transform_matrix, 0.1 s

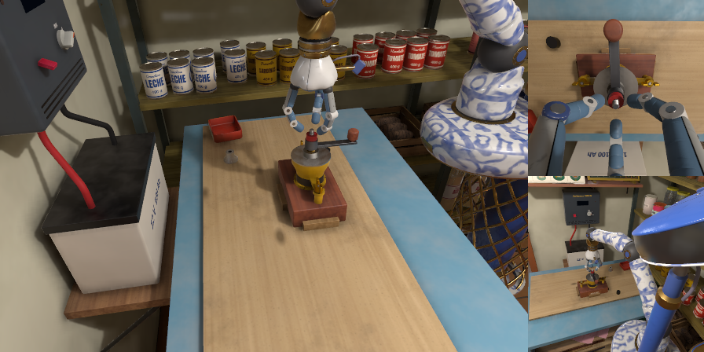R 590 164 216, 0 0 -100, 50 87 0, 35, tips 0 -25 147, 22 12 147, -22 13 147. Base. Camera 771 828 593, -9 -80 -60, -99 14 -5
matrix: -0.866 0.499 -0.004 0.590 0.499 0.867 0.000 0.164 0.004 -0.002 -1.000 0.216; gripper: 0.035; thumb: 0.000 -0.025 0.147; index: 0.022 0.012 0.147; middle: -0.022 0.013 0.147
base: 0.000 0.000 0.000

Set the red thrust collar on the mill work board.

matrix: -0.867 0.499 -0.004 0.591 0.499 0.867 0.000 0.164 0.004 -0.002 -1.000 0.200; gripper: 0.034; thumb: 0.000 -0.024 0.147; index: 0.020 0.012 0.147; middle: -0.021 0.013 0.147
base: 0.000 0.000 0.001
